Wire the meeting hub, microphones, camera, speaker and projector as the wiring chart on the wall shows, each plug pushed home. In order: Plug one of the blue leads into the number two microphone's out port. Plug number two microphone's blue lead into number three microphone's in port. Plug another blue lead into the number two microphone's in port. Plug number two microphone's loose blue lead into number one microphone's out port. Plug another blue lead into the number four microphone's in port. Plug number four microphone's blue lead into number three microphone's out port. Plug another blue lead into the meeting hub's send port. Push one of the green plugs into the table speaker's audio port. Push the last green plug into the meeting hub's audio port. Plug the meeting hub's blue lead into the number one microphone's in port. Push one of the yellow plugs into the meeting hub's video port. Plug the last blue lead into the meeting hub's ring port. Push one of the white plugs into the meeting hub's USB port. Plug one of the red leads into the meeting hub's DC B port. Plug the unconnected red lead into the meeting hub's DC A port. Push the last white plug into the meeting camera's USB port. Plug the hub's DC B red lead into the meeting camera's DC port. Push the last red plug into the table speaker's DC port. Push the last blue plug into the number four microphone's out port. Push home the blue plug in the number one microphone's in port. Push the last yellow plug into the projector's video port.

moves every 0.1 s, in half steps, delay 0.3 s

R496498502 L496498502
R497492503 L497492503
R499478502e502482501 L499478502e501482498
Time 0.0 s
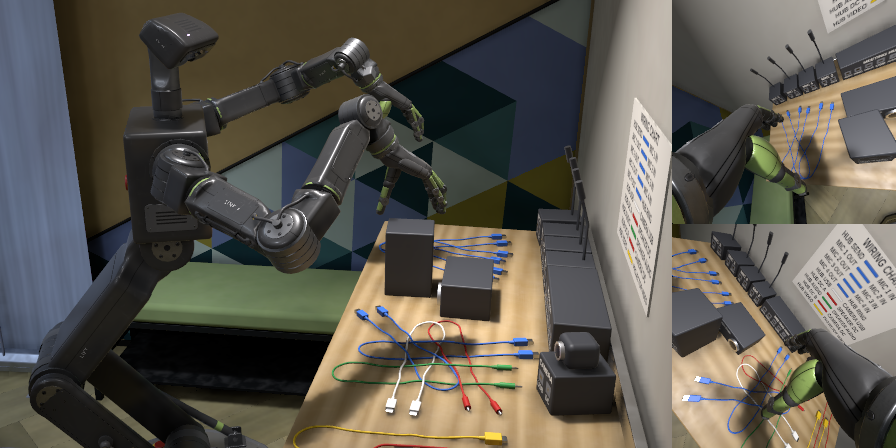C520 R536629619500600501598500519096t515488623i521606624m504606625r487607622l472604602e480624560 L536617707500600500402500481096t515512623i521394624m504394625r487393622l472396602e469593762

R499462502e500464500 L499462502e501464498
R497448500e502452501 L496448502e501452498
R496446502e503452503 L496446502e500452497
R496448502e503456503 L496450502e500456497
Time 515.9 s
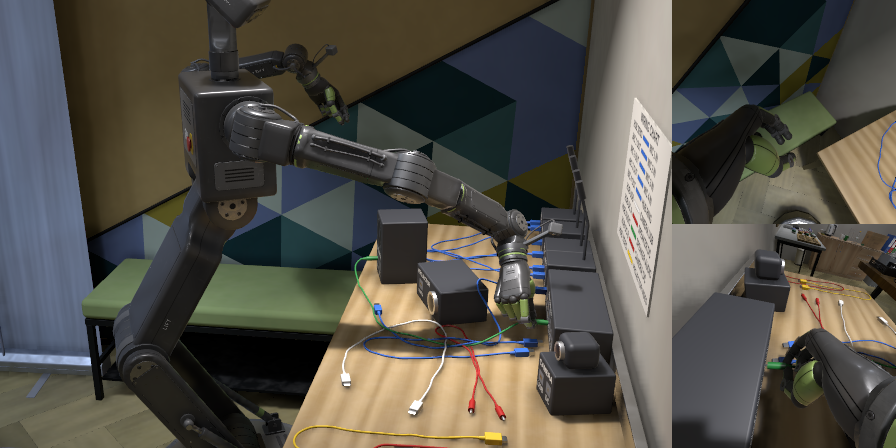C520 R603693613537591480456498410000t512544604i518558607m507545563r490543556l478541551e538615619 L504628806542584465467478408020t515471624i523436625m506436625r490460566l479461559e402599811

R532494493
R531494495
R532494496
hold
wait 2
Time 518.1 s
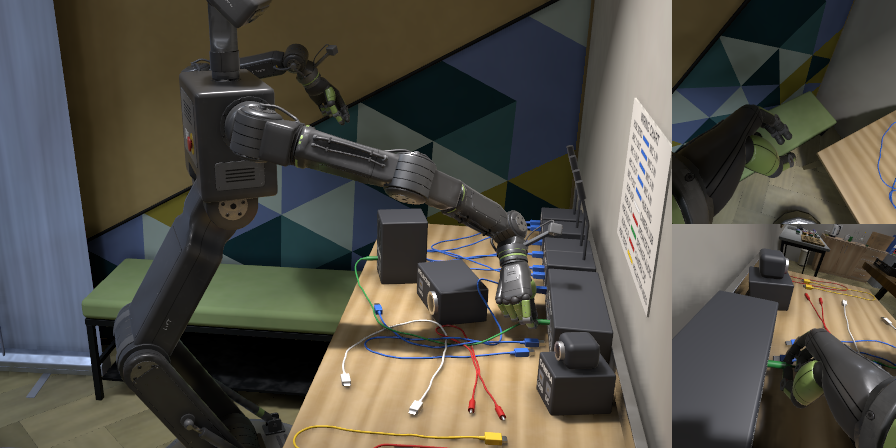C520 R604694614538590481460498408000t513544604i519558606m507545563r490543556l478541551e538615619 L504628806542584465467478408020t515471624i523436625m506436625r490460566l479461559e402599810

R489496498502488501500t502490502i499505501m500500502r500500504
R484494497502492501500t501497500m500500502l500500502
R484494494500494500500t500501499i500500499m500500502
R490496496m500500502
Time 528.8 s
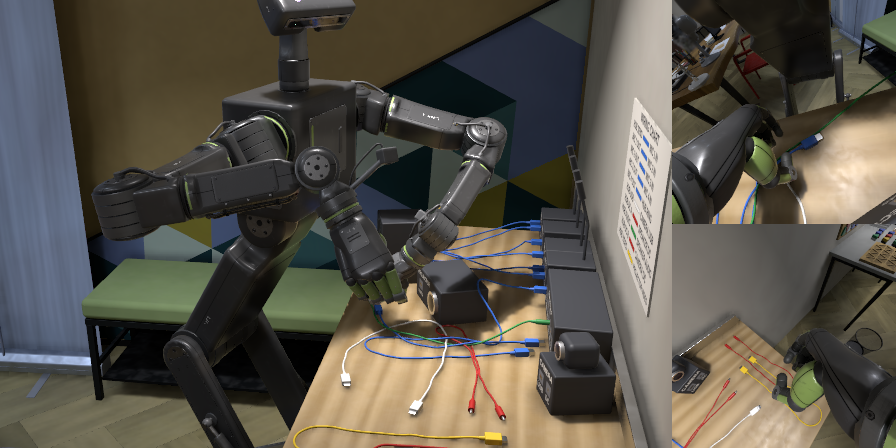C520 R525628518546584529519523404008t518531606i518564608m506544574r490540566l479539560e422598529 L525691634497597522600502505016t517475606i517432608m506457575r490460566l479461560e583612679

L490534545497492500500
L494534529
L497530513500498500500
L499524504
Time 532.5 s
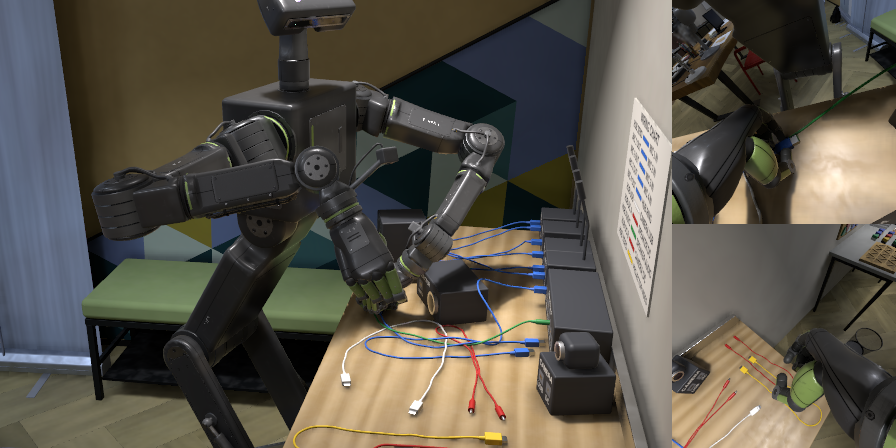C520 R525628518546584529519523404008t518531606i518564608m506544574r490540566l479539560e422598529 L523701644496598522599502511004t518468607i518441609m506456568r491460561l479460555e583617687

hold
hold
Lt502477486m500499499r500499499l500499499
hold
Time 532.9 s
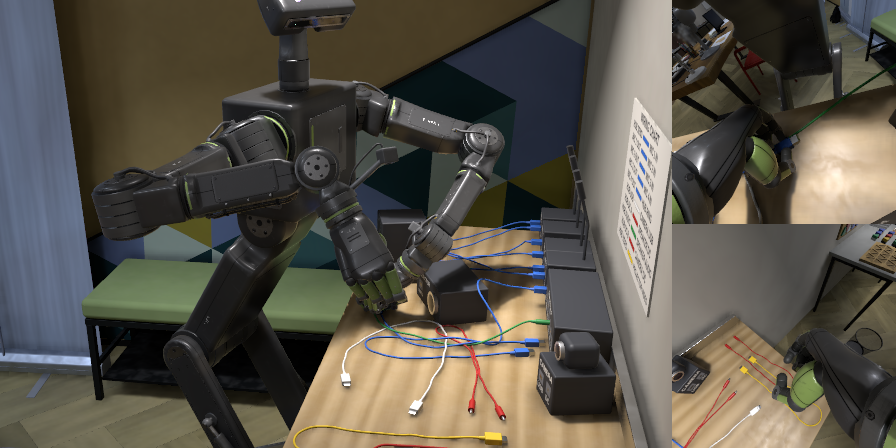C520 R525628518546584529519523404008t518531606i518564608m506544574r490540566l479539560e422598529 L523701644496598522599502511004t519468607i518441609m506456564r490459558l479460552e583617687

hold
L504488498m500499500r500499499
L508476494
L509468489
L509466489
L509470489
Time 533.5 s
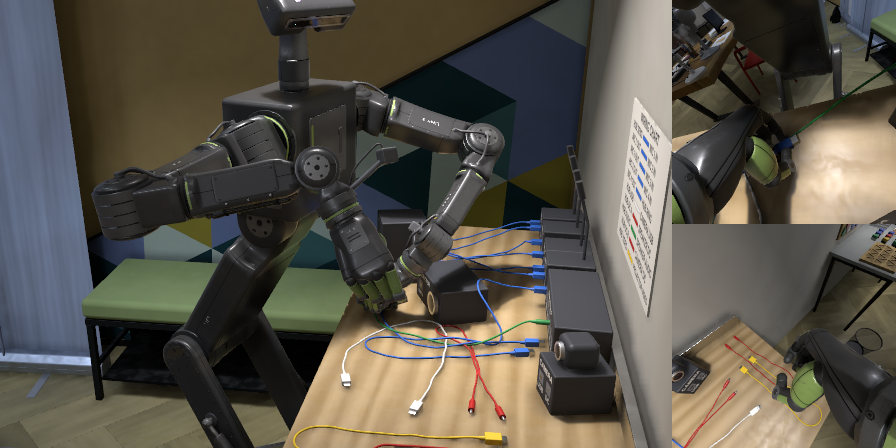C520 R525628518546584529519523404008t518531606i518564608m506544574r490540566l479539560e422598529 L523700644496598522599502511004t519468607i518442609m506455563r490458556l478458551e584617687

L507476492
L503486497
hold
hold
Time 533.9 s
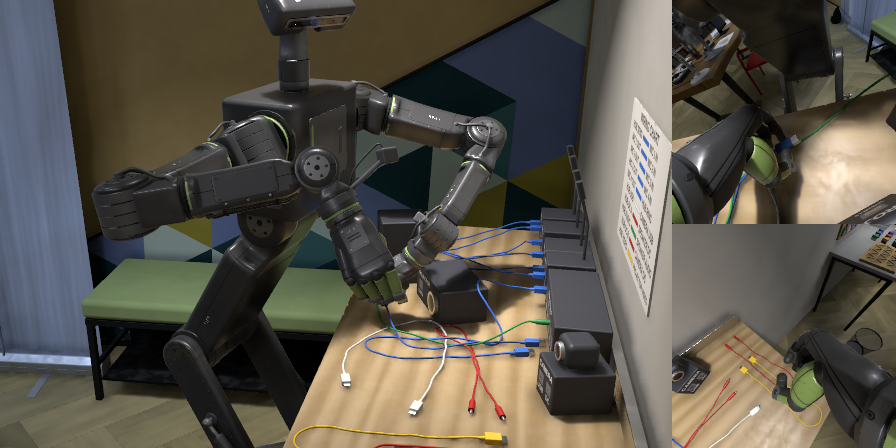C520 R525628518546584529519523404008t518531606i518564608m506544574r490540566l479539560e422598529 L526694641496598522599502511005t519468607i518442609m506455563r490458556l478458551e585613687

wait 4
L500500503
hold
hold
hold
L508486491500504500500
L517474478500508500500
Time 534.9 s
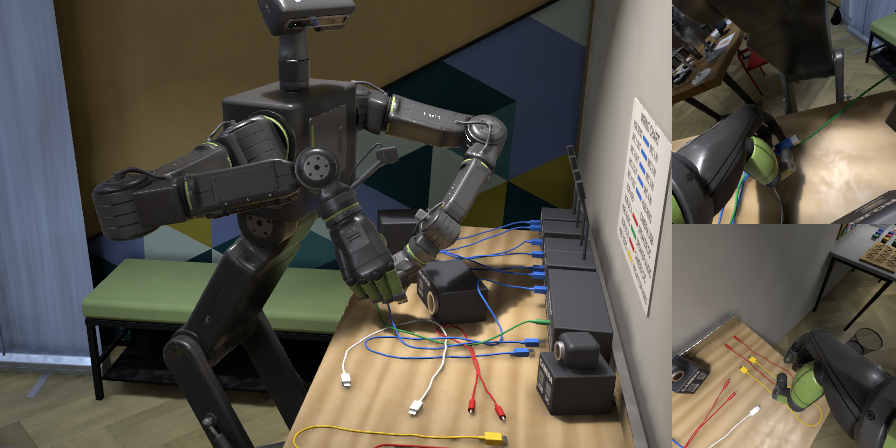C520 R525628518546584529519523404008t518531606i518564608m506544574r490540566l479539560e422598529 L526693640496598522599502511005t519468607i518442609m506455563r490458556l478458551e585612687

L527464465500514500500
L534458458500516500500
L536454452500518500500
L536454452500518500500
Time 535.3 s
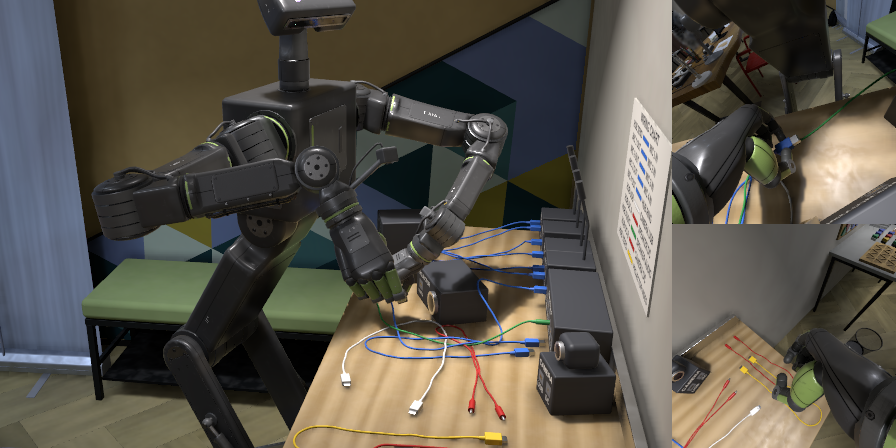C520 R525628518546584529519523404008t518531606i518564608m506544574r490540566l479539560e422598529 L529689637497597522600502507005t519468607i518442609m506455563r490458556l478458551e585611685

L542456454500518500500
L549460458500518500500
L559468466500518500500
L565476474500518500500
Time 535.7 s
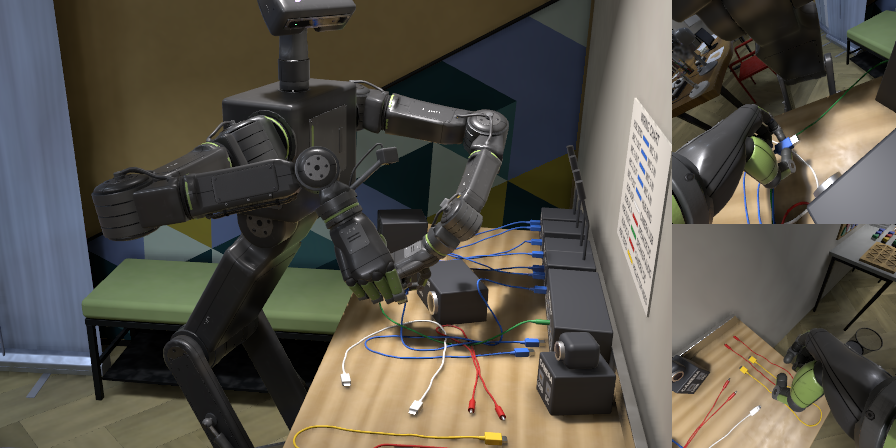C520 R525628518546584529519523404008t518531606i518564608m506544574r490540566l479539560e422598529 L537680626499597522600502494005t519468607i518442609m506455563r490458556l478458551e584607677

L570484481500518500500
L571488485498518499500
L573490486498516499500
L573490489501516498500
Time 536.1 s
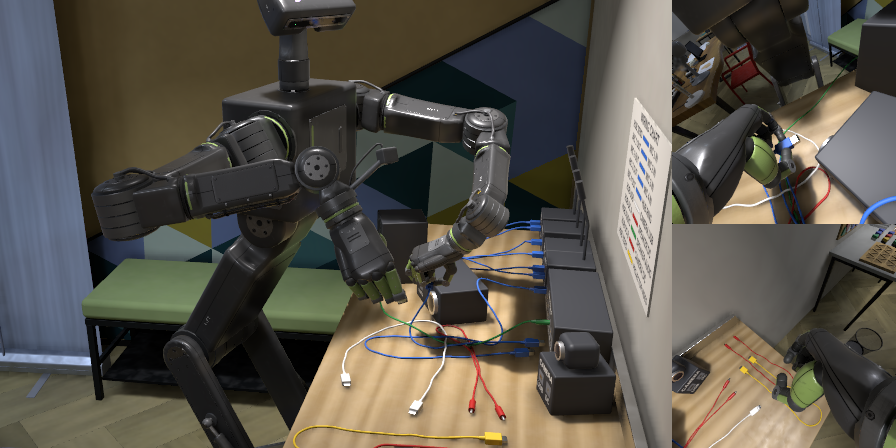C520 R525628518546584529519523404008t518531606i518564608m506544574r490540566l479539560e422598529 L550674619502597522598503481005t519468607i518442609m506455563r490458556l478458551e582603669

L572492496501516498500
L571494506498514499500
L564498524498510499500
L554502542500506497500
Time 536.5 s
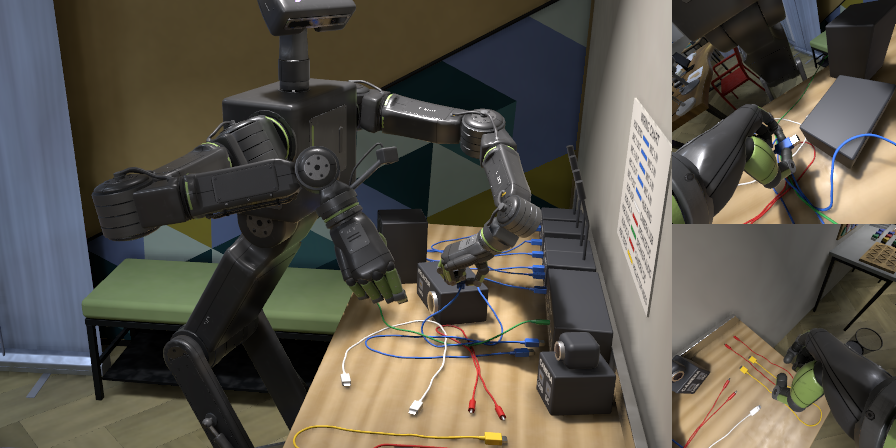C520 R525628518546584529519523404008t518531606i518564608m506544574r490540566l479539560e422598529 L566672616505597522595503469005t519468607i518442609m506455563r490458556l478458551e579603664

L546504553
L541504559500502500500
L535506560
L533506560
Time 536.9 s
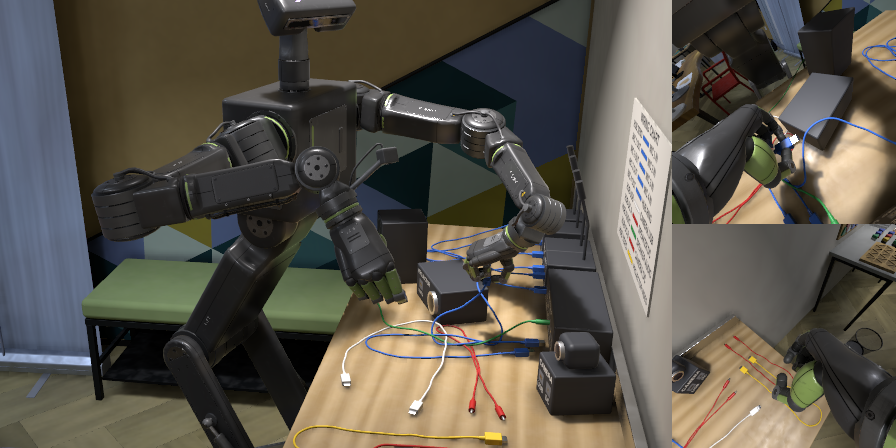C520 R525628518546584529519523404008t518531606i518564608m506544574r490540566l479539560e422598529 L580673621507597521593502463005t519468607i518442609m506455563r490458556l478458551e579603664

L533506560
L534504559
L529504549
L521502537
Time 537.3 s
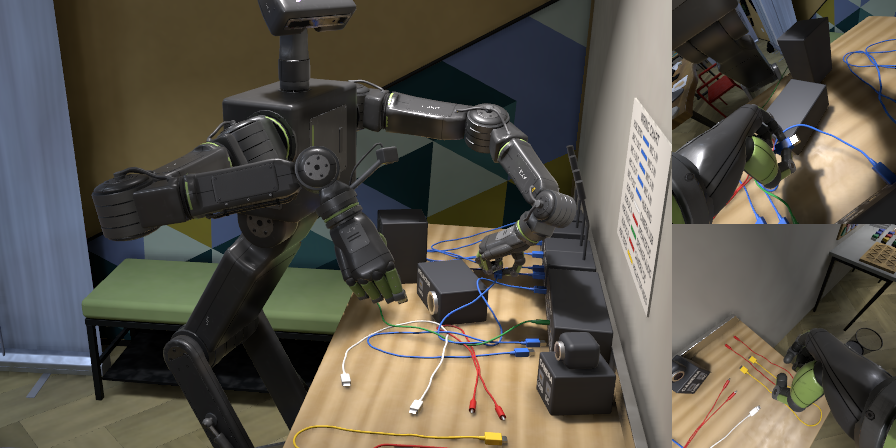C520 R525628518546584529519523404008t518531606i518564608m506544574r490540566l479539560e422598529 L588674633506598521593502462005t519468607i518442609m506455563r490458556l478458551e583602674

L510500522
hold
L499498502
hold
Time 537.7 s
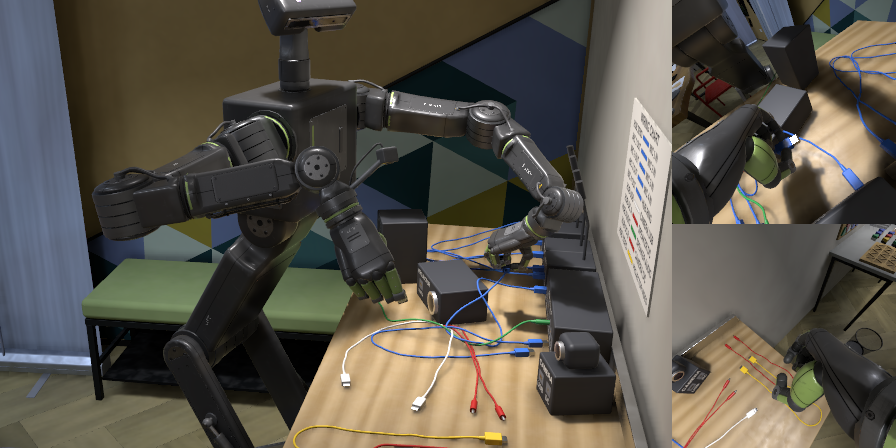C520 R525628518546584529519523404008t518531606i518564608m506544574r490540566l479539560e422598529 L593675642506597521593502462005t519468607i518442609m506455563r490458556l478458551e585602681

hold
hold
L500500521500504500500
L501502538500510500500e505490525
L503502555498514499500e507482538
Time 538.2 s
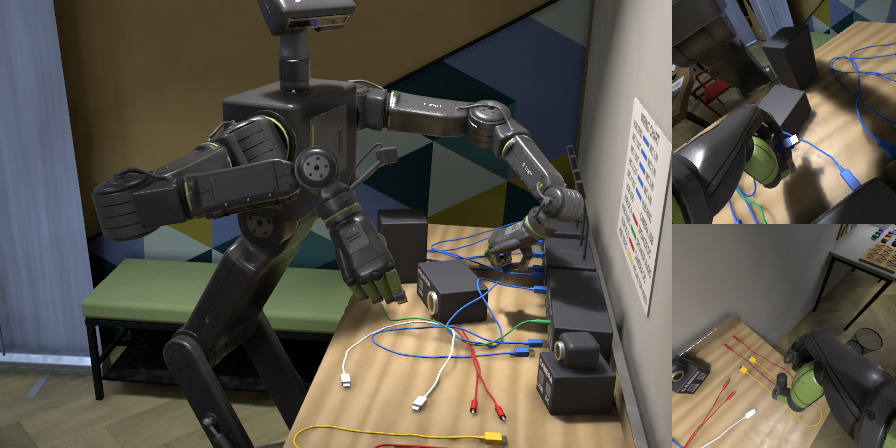C520 R525628518546584529519523404008t518531606i518564608m506544574r490540566l479539560e422598529 L594675642507597522593502462005t519468607i518442609m506455563r490458556l478458551e585602682

L503502564500516500500e505488549
L505502568500516500500e505490549
L504506569500518500500
L504502569500518500500
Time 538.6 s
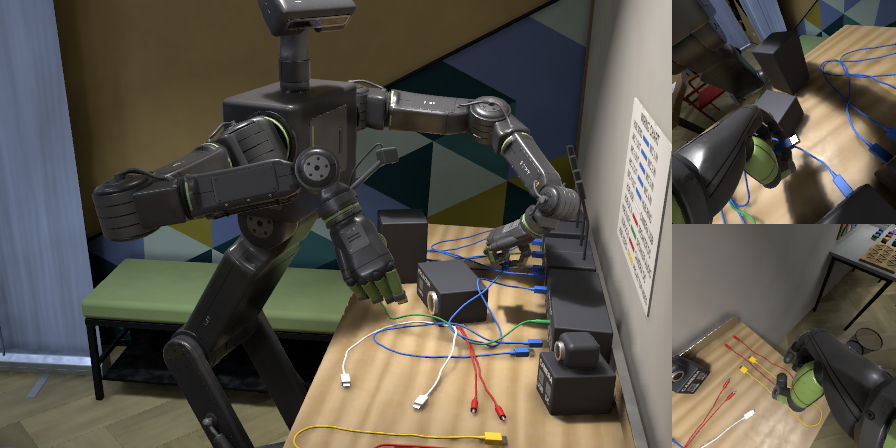C520 R525628518546584529519523404008t518531606i518564608m506544574r490540566l479539560e422598529 L594676649508597521590502456005t519468607i518442609m506455563r490458556l478458551e586600687

L504502569500518500500
L505504568500516500500
L505506568500514500500
L506506566500510500500
